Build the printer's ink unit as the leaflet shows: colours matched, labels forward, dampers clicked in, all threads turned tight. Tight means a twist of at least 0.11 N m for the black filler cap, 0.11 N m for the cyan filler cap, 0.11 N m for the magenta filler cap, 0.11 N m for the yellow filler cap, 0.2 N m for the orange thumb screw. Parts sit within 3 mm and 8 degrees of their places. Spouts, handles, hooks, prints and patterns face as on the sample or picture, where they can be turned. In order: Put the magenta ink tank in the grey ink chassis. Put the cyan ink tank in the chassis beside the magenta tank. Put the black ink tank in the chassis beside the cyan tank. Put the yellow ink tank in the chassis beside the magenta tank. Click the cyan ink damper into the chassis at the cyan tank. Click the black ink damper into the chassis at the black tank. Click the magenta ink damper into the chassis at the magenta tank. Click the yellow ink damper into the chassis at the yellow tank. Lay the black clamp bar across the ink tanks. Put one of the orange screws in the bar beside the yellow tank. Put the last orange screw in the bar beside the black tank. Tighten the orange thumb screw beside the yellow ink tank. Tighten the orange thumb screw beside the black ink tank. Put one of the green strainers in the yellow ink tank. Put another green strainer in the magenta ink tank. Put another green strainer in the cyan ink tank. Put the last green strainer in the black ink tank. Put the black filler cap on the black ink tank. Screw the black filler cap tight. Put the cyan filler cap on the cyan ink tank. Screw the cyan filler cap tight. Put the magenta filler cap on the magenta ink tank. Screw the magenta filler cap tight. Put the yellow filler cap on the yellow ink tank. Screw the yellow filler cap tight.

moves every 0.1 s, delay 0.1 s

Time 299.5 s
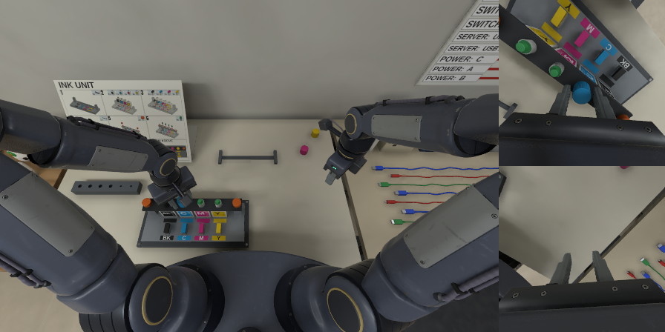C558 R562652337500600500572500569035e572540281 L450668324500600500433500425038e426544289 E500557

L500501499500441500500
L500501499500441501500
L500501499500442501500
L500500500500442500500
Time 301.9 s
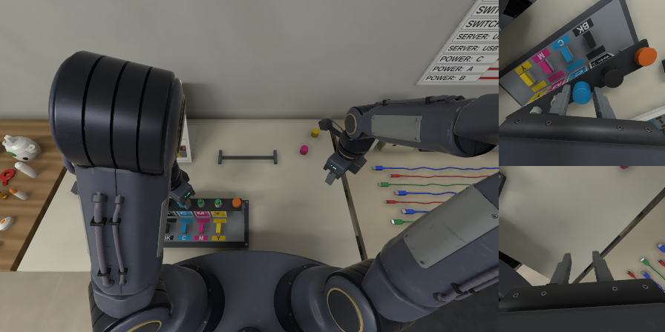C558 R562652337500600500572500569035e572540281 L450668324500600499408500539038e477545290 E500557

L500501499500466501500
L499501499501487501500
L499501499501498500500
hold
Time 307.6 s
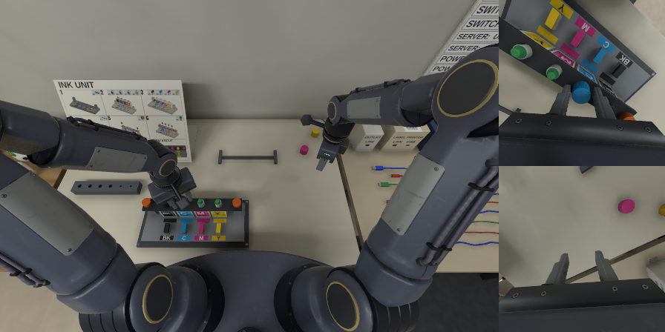C558 R559664361501600499534500594044e569552307 L450668324500600500427500432038e425545290 E500557

R496518532500481500500 L501501499500442500500
R496519532501481500500 L500501499500442500500e515495498
R496519532501482500500 L500500499500442500500
R496519531500482500500 L500500499500442500500
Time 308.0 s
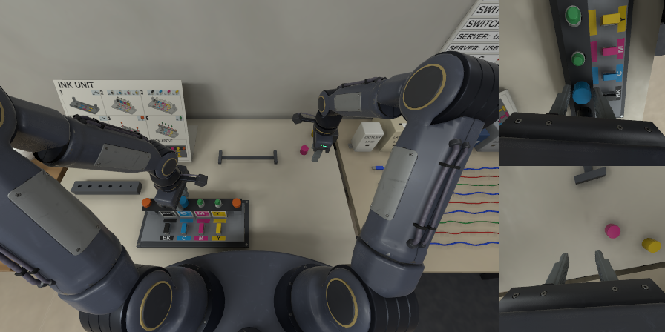C558 R557671374501600500508500600044e569562318 L450668324500600500501500400038e431543289 E500557

R496520531500481500500 L500501499500441500500
R496519528501483500500 L500501499500442500500
R497517521501486501500 L500501499500441500500
R499512513501491500500 L500501499500441500500
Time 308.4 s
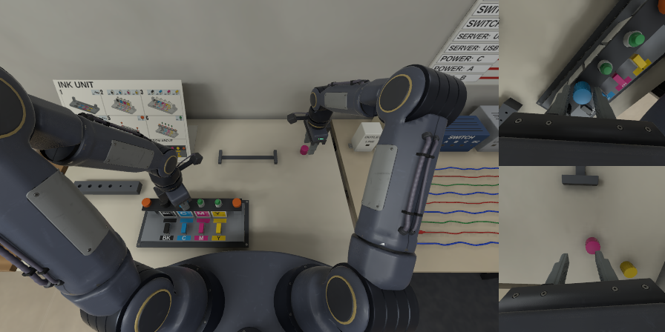C558 R555679387501600500482501598044e568573327 L450668324500600500575500434038e437541289 E500557

R499507505501496500500 L500501499500442501500
L500499499500445501500
R500500499500500500500 L500491499500465500500
L499481499500486500500
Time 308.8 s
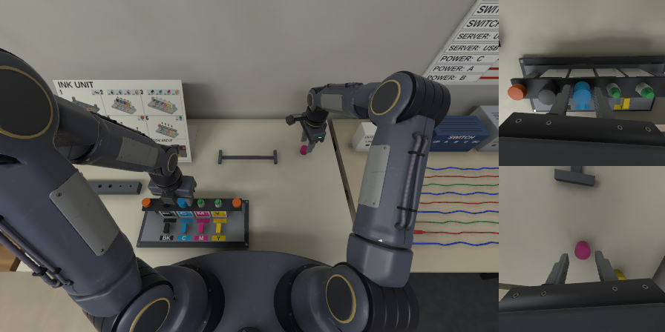C558 R555681389500600500476500597044e568575328 L450668324499600500600501507038e443540287 E500557

R500500499 L494469500500495500500
L487464501500494500500
L474473503500488500500
L463487505500483500500
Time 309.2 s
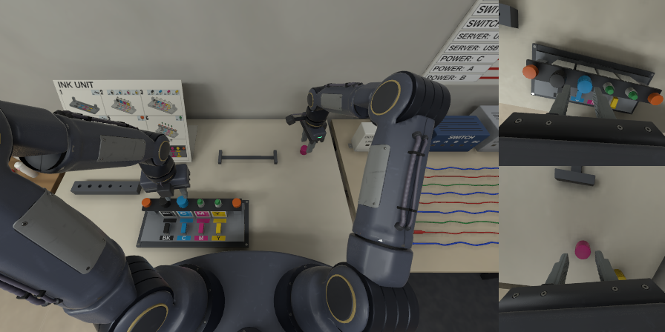C558 R555681389500600500476500597044e568575329 L446655325500600500598500518038e435537274 E500557

L456495506500481500500e492500496
L455498506500480500500
L456499506500480500500
L456499506500480501500
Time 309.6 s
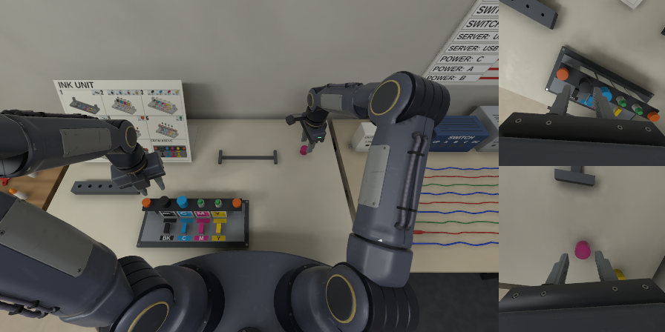C558 R555681389500600500476500597044e568575329 L428652327501600500589500545038e432538274 E500557

L455499506500480501500
L456500506500480501500
L455500506500480500500
L455500506501480500500
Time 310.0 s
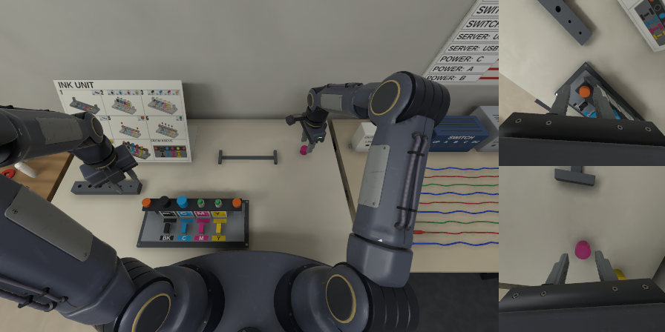C558 R555681389500600500477500597044e568575329 L410652330500600499573500569038e431539279 E500557

L455500506501479501500
L455500506500479501500
L455500507500480500500
L455500507500480500500
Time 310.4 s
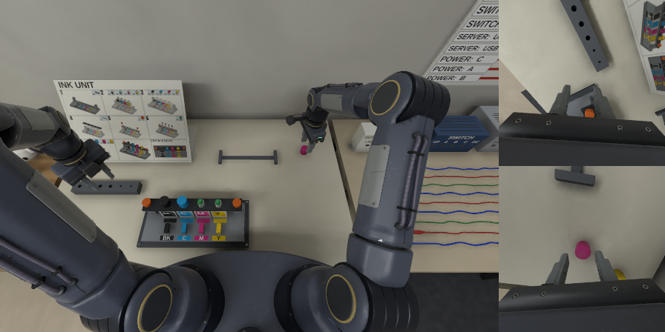C558 R555681389500600500476500597044e568575329 L391651333500600500549500587038e428543288 E500557

L456501506500480500500
L458501505500481501500
L467501504501485501500
L477500503501489500500
